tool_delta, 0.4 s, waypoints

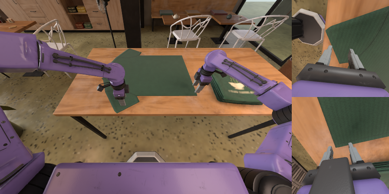R 333 484 424, 0 100 -1, 7 1 100, 52. L -135 484 327, 0 100 0, -8 0 100, 52. Base. Head 0 54. Camera 542, 0 81 58, 100 0 0

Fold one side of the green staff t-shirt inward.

R496506514499500492498 L498499513500500508498 B500500500
